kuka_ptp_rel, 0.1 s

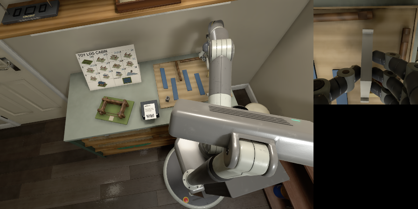R joints 17 55 -11 67 -8 69 53, 699 -272 114, 1 1 -100, -19 -98 -1, 12, tips 0 -18 175, 30 17 178, 0 17 178, -30 18 178. Torso joints 783. Base. Camera -70 266 1137, 45 -6 -89, -27 -96 -7

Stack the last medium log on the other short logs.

PTP_REL {A1 -0.99, A2 -0.08, A3 -0.17, A4 2.46, A5 0.91, A6 -2.88, A7 1.50}
GRIP(0.0)
